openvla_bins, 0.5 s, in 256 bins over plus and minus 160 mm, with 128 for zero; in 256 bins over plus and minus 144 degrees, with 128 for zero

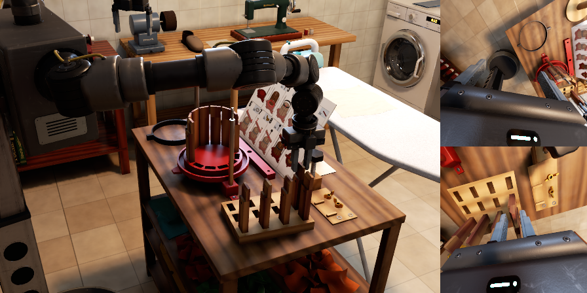R 229 55 1332, -1 87 49, 95 -14 27, 26. L -302 -406 1628, -1 87 50, 96 15 -24, 110. Base. Camera 1681, 1 -87 -50

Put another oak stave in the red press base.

128 135 132 128 128 128 1 128 128 128 128 128 128 255 128 128 128
